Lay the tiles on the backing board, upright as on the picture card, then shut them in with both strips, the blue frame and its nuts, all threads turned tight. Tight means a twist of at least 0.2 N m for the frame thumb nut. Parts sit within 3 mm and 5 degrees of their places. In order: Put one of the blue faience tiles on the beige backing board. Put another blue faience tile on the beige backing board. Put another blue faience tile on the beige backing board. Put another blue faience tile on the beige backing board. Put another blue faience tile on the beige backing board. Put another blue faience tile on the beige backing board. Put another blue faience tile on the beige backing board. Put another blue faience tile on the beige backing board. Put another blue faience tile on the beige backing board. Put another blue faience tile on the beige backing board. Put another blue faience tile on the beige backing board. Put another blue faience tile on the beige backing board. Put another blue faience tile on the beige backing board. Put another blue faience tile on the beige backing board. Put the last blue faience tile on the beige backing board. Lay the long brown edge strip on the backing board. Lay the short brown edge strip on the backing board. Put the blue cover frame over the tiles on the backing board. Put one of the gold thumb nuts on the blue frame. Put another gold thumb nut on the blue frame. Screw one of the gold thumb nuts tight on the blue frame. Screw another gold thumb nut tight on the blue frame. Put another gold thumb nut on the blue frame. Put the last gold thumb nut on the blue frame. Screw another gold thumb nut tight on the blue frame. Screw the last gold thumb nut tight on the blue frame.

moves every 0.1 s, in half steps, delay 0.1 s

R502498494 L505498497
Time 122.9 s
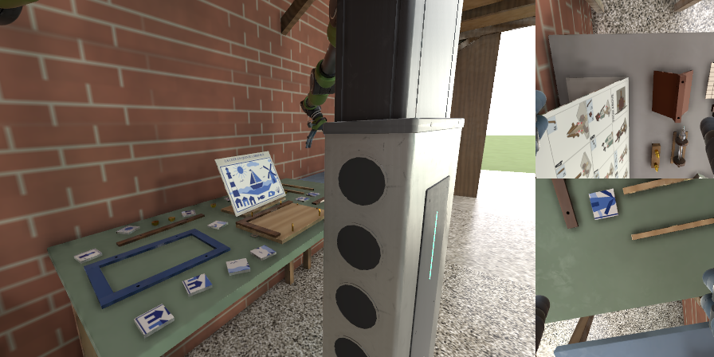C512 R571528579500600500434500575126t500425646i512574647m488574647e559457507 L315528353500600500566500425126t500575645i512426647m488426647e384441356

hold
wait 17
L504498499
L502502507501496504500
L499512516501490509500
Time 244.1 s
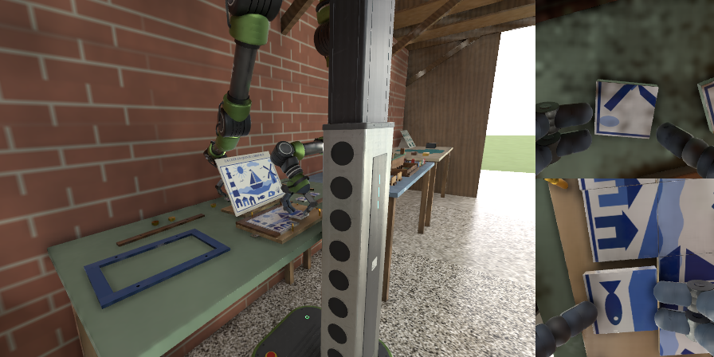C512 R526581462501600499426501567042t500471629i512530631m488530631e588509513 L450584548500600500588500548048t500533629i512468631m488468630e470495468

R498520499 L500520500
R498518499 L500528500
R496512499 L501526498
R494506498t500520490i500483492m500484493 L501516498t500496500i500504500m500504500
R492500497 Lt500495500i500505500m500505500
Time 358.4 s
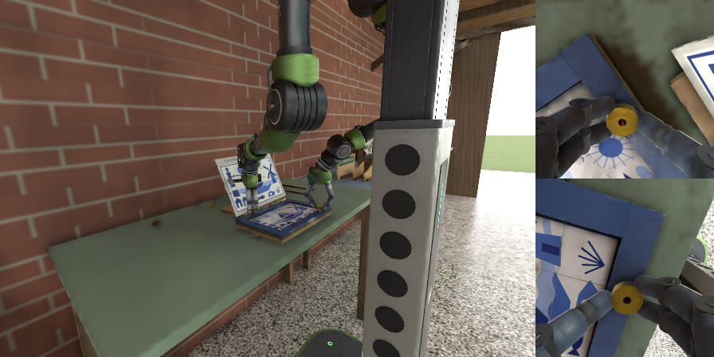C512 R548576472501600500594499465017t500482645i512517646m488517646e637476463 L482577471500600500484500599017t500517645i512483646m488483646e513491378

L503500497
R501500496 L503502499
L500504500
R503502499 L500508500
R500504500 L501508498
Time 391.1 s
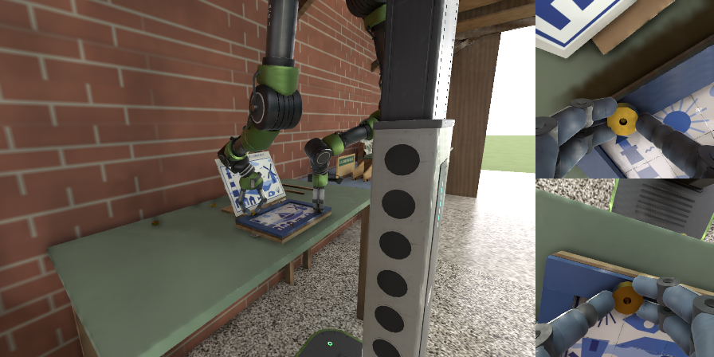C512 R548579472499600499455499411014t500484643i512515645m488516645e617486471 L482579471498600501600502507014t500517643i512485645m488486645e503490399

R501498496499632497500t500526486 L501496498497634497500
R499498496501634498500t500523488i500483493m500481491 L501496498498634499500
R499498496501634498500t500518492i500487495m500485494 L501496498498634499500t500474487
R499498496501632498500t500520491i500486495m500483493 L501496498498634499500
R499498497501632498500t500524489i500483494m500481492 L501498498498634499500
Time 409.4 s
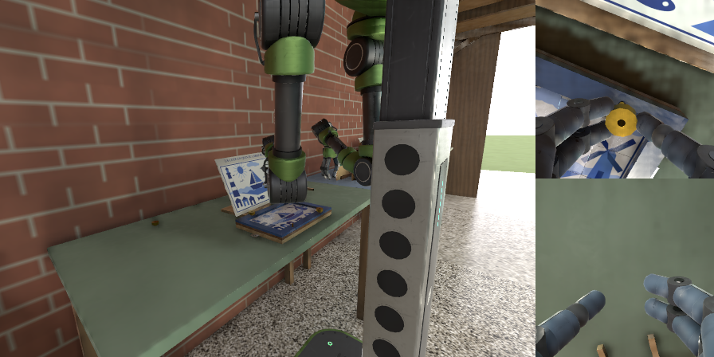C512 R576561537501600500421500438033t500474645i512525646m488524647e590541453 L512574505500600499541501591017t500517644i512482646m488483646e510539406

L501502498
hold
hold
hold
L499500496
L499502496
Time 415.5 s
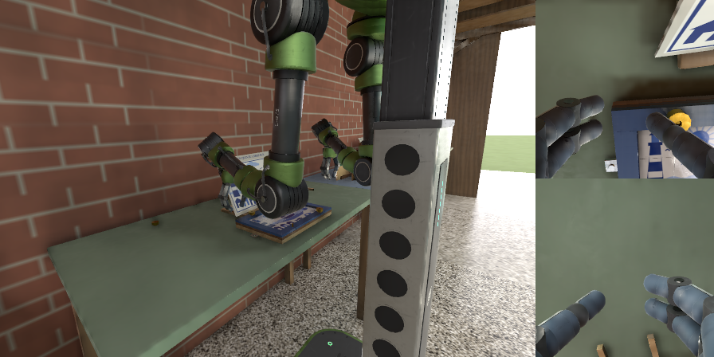C512 R576561537501600500421500438033t500474645i512525646m488524647e590541453 L464571463501600501577499564036t500527645i512474647m488474647e505541390

L357498487497478501500
L351498502497478501500
L346498517499476502500
L345498528499476502500
L342498535499476502500
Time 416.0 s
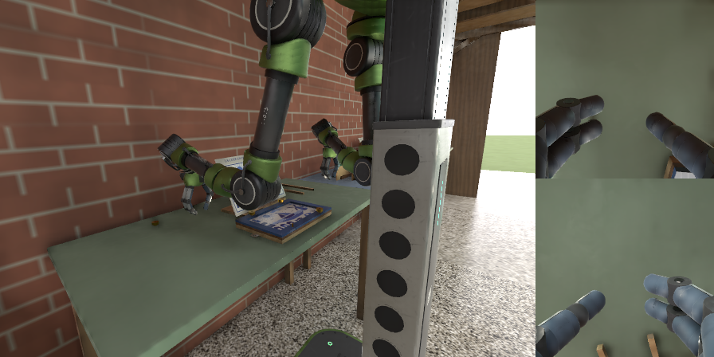C512 R576561537501600500421500438033t500474645i512525646m488524647e590541453 L431571461501600500564499577036t500527645i512474647m488474647e488537400

L344496538501478503500
L350496538501478504500
L364496534501480504500
L397504530501484503500
L428514524501490503500
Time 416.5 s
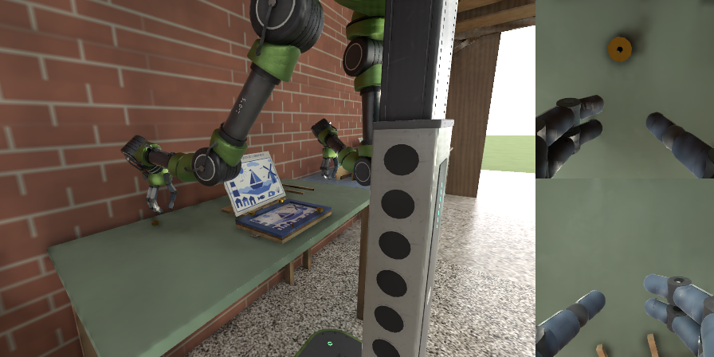C512 R576561537501600500421500438033t500474645i512525646m488524647e590541453 L396571469501600500549500587036t500527645i512474647m488474647e462523411

L463532517
L484542509
L496540505
L501526503
L502512501
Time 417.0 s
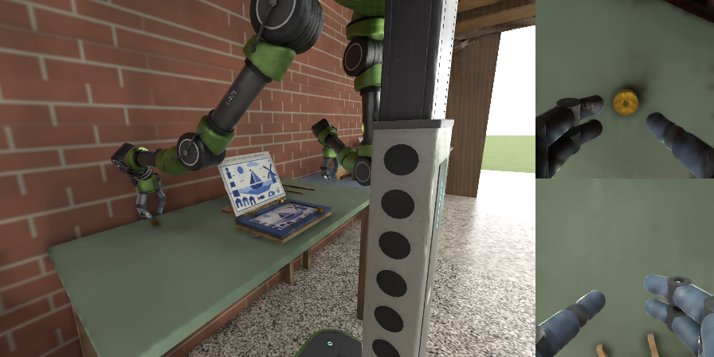C512 R576561537501600500421500438033t500474645i512525646m488524647e590541453 L386579473500600500545500589036t500527645i512474647m488474647e454514415

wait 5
L502498501
hold
hold
L502502501
L502510501
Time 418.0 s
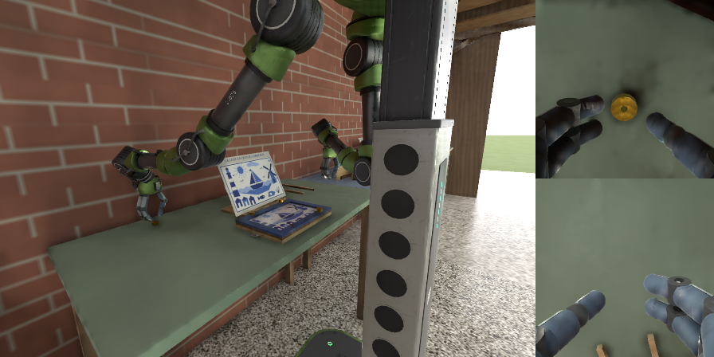C512 R576561537501600500421500438033t500474645i512525646m488524647e590541453 L387580473500600500545500589036t500527645i512474647m488474647e454515415

L504522499
L504530499
L504528499
L502518501
L501508498
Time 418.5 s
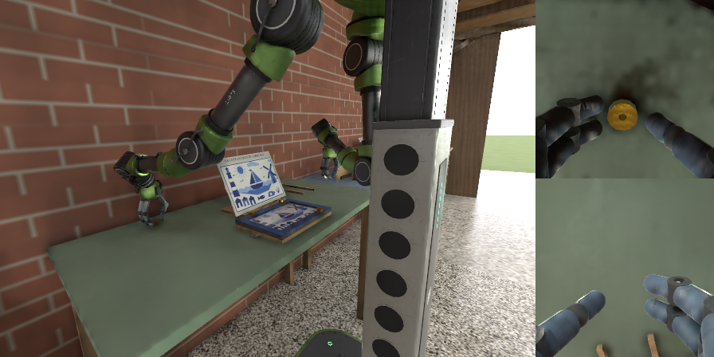C512 R576561537501600500421500438033t500474645i512525646m488524647e590541453 L387585473500600500545500589036t500527645i512474647m488474647e453514416

hold
L501500498
Lt500497500i500505500m500504500
Lt500496500m500505500
Li500505500m500505500
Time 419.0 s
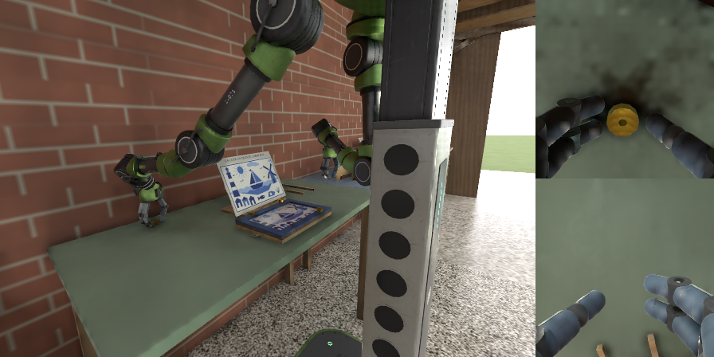C512 R576561537501600500421500438033t500474645i512525646m488524647e590541453 L387587473500600500545500589034t500526645i512476647m488475647e453513416

Lt500496500i500505500m500505500
Lt500496500i500505500m500505500
Lt500496500
Lt500500501i500501500m500501500
Lt500495498i500505498m500505498
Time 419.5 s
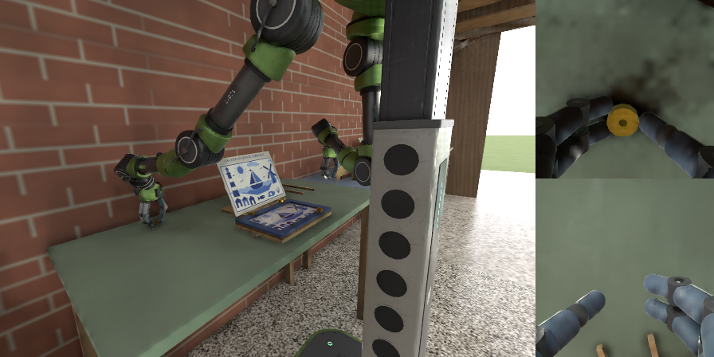C512 R576561537501600500421500438033t500474645i512525646m488524647e590541453 L387587473500600500545500589022t500520645i512481647m488482647e453513416

Lt500489496i500510497m500509497
Lt500485494i500512496m500512496
hold
hold
Lt500489496
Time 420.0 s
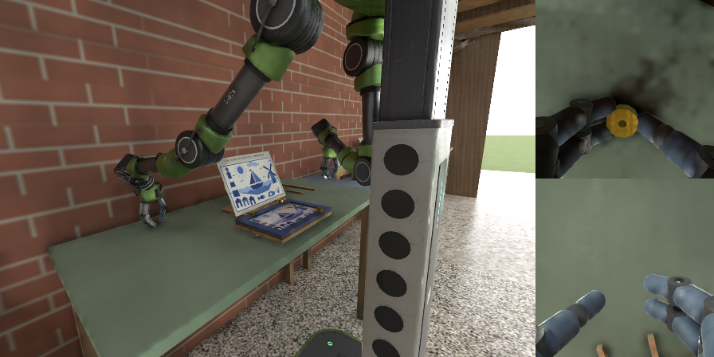C512 R576561537501600500421500438033t500474645i512525646m488524647e590541453 L387587473500600500545500589016t500517644i512484646m488484646e453513416

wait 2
R503496499 L503494499t500490497m500510497
R503488499e499490504 L503486499i500509497e499488502
R503478499e499478504 L503476499e499476502
R503466499e499464502 L503464499e497460503
R503454499e499456504 L503452499t500491497i500507498m500508497e497454501
R501444498e497452508 L503442499e499450502
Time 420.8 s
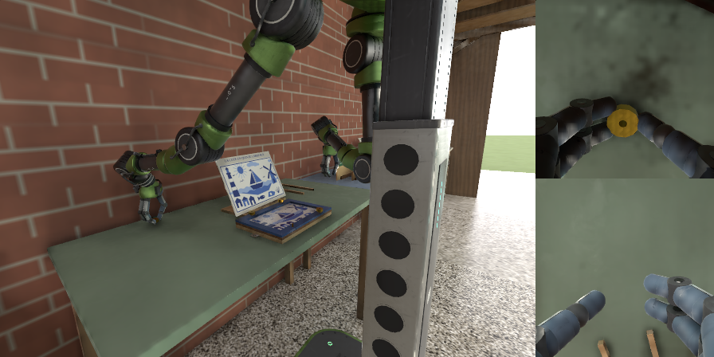C512 R576557537501600500421500438033t500474645i512525646m488524647e590537453 L387583473500600500545500589017t500518644i512484646m488484646e453510416

R500440500e497452509 L503438499t500492497m500507497e500450500
R500444500e498452506 L503444499i500507498e499448502
R503448499e499452504 L503448499e497448501
R503452499e499452502 L501450498m500507498e497448503
R503450499e499452504 L501448498e497448501
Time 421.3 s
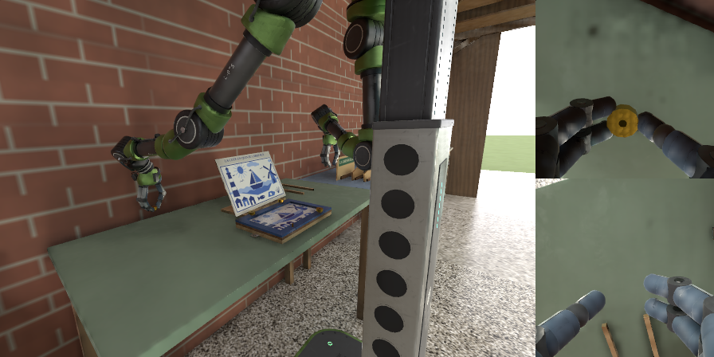C512 R576544537501600500421500438033t500474645i512525646m488524647e590526454 L387571473500600500545500589017t500518644i512484646m488484646e453499416

R503452499e499452502 L501450498e497448503
R503452499e499452504 L503450499e497448501
R503454499e499452502 L503452499e497448503
R503452499e499452502 L503450499e497448501
R503452499e499452502 L503450499e497448501
